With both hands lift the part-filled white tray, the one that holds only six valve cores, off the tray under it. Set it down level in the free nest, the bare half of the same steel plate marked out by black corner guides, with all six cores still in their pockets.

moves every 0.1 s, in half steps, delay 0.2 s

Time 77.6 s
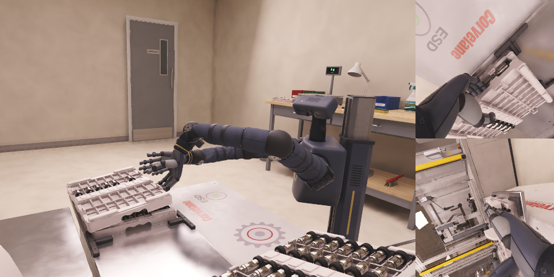C513 R452575527471438427420558482029t556604574i527641600m504653602r482645597l460623585e551594611 L454591483415531457470405490053t515488624i522419625m502420625r488418621l472416609e554552469

Ri500504495 L486498497500534504500m498501500
L486498495500534504500i500502501m498501501
L486498495500530504500i500501501
R498502502 L488498497500524504500m499501501r501503501
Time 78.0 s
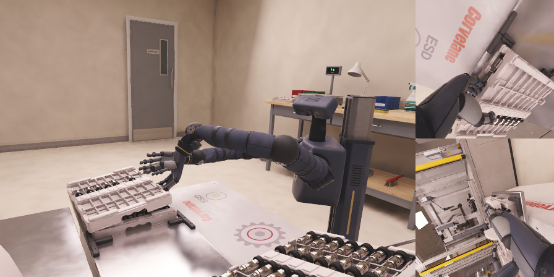C513 R452575527471438427420558483028t556604574i526639602m504653602r482645597l460623585e551594611 L453591483408531477468405497052t515487624i521420625m503420625r488419621l472417609e557556463

L488498497500516504500i500501500
L490498499500508504500
Lr501504500
Li500501499
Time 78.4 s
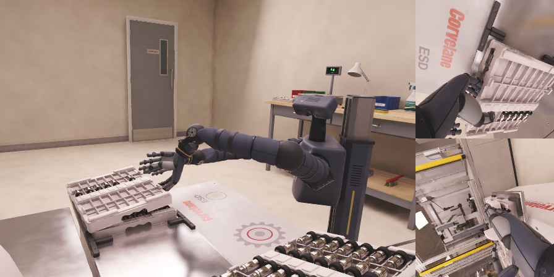C513 R452575527471438427420558482028t556604574i526640601m504653602r482645597l460623585e551594611 L452590483405531495469405503052t515487624i521420626m504420626r487419622l472417609e560559459

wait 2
Li501500500
R496502500
Lm499500499
hold
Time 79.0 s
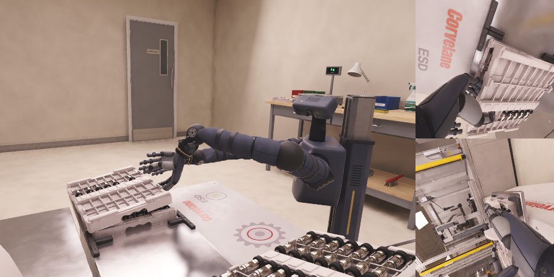C513 R452575527471438427420558482028t556604574i526641601m504653602r482645597l460623585e551594611 L452590483405531495469405503051t515487624i521421625m504420626r487419622l472417609e560559459

hold
R500504502 Lt500497500i500503500m500503500r501505500l500504500
R502508502 L494502498t500495500i499500500m500504500r500506500l500506500
R504512504 Lm500504500r500505500l501506500
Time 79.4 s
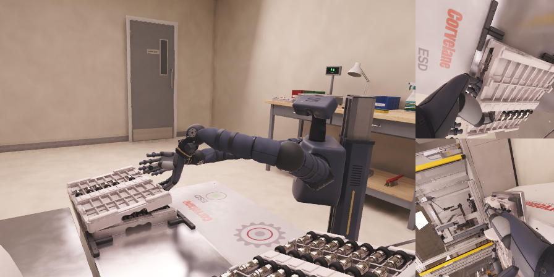C513 R452575527471438427420558482028t556604574i526641601m504653602r482645597l460623585e551594610 L452590483405531495469405503051t515487624i522420625m504420625r487419622l472417609e560559459

R504514506 Lt500496500m500504500r500505500l501506500
R507516508 L494498500t500496500m500504500r501505500l500506500
R507514508 L496498500m500504500l500505500
R504512506 Lt500497500m499500500l500505500
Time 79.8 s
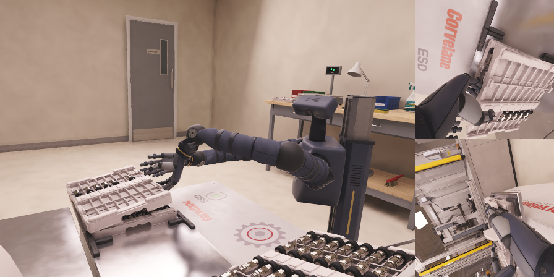C513 R453577528471438427420558483028t556604574i526641601m504653602r482645597l460623585e551597613 L452591483405531495469405503045t515482624i521421625m504423625r487421621l473425609e560559458

R502506506 L496500498t500497500m500499500r501505500l500505500
R502502502 Lt500497500l500505500
L498502498t500497500r501501500l500505500
R500502500500500498500 L498504498t500497500m499500500r501500500l500505500
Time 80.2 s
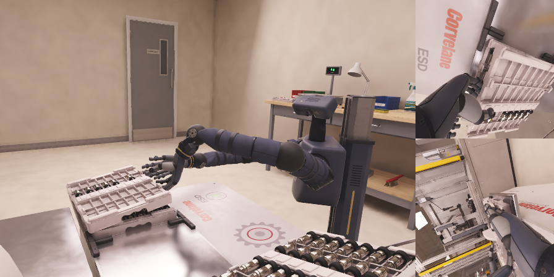C513 R454580529471438427420558483028t556604574i526641601m505653602r482645597l460623585e551601615 L452591483405530495469405503041t515478624i521421625m504423625r487422621l472431609e560559458

L498504498t500497500l500505500
L500504498t500497500r501500500l500505500
L500506498t500497500l500505500
L500506498t500497500l500505500
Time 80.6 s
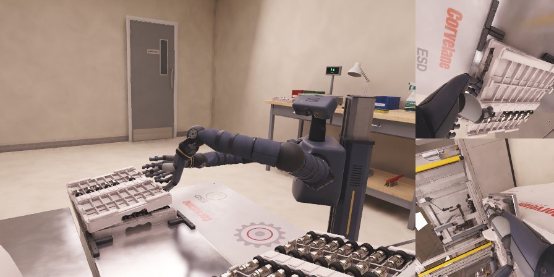C513 R454580529471438427421558483028t556604574i526641601m505653602r482645597l460623585e551602616 L452591483405530495470405503038t515474624i521421625m504422625r487421621l472439609e561560458

L500506498t500497500m500501500r501500500l500505500
L500506498t500497500l500504500
L500506498t500497500m500499500
L500506498
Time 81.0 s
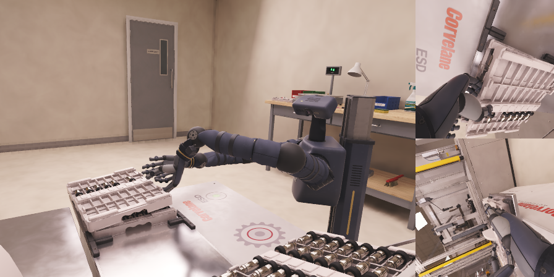C513 R454580529471438427421558483028t556604574i526641601m505653602r482645597l460623585e551602616 L452592483405530495470405503034t515471624i521421625m504423625r487421621l472444609e561560457

L500506498t499498500
L502506496t499498500
L506504494500502500500t500497500
L508504493500504500500t500497500
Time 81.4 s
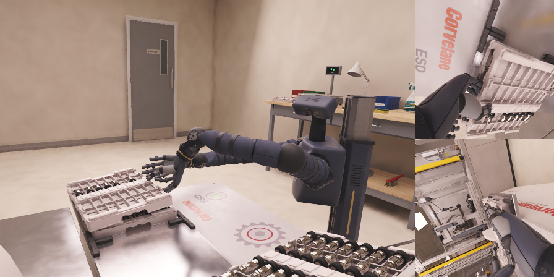C513 R454580529471438427421558482028t556604574i526641600m505653602r482645597l460623585e551602616 L452593483405530495470405503030t515468624i521421625m505424625r487421621l472447609e561560457

L512502493500504500500t500497500
L514502495500504500500t500497500
L514502499500504500500t500497500
L512500501t500497500
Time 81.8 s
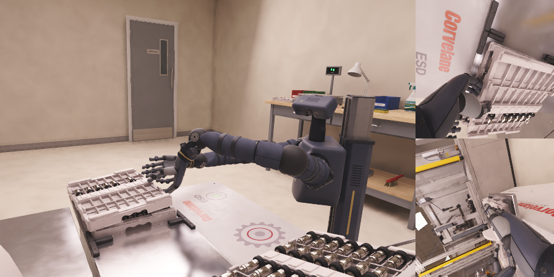C513 R454580529471438427421558483028t556604574i526641600m505653602r482645597l460623585e551602616 L454593482405530497470405504027t515465624i520423625m504423625r488420621l472447609e563561455

L510500503t500497500
L506498504t500497500
L504498504t500497500
L504498504t500497500
